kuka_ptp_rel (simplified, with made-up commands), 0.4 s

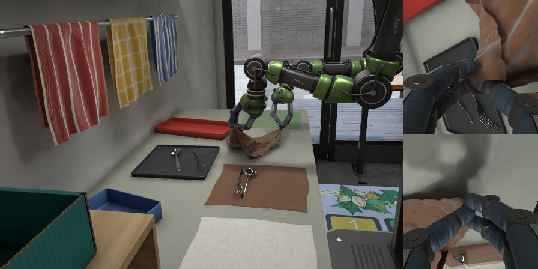R joints -11 -18 113 12 -52 -157, 412 -62 63, 0 45 -89, -99 9 5, 0, tips 0 -4 145, 12 3 148, -12 0 146. L joints -5 5 103 1 -106 -27, 569 147 125, 57 -36 -74, -63 39 -67, 0, tips 0 7 146, 12 -3 147, -12 -2 147. Torso joints 678. Base. Camera 381 1334 515, 24 -91 -33, -97 -24 -6

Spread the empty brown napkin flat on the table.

R: PTP_REL {A1 -1.35, A2 -1.36, A3 1.28, A4 -3.24, A5 -0.03, A6 -1.35}
L: PTP_REL {A1 0.09, A2 0.41, A3 -1.91, A4 0.00, A5 1.49, A6 -0.11}
